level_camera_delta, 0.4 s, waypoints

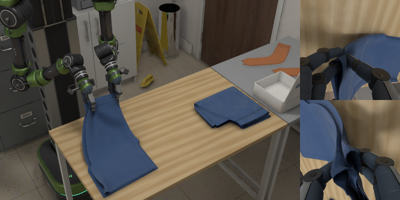R -280 1215 1489, 22 94 -25, -49 33 81, 0, tips 0 -9 146, 12 7 148, -12 6 148. L -167 1214 1564, 8 97 -22, 56 -23 -80, 0, tips 0 -4 142, 12 -21 144, -12 -9 149. Base. Camera 2158, 0 62 79, 100 1 0

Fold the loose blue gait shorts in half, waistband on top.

R510464484505501503500t500528484i500478488m500477487 L510466484499499500500t500482487i500501500m500528485 B500500500
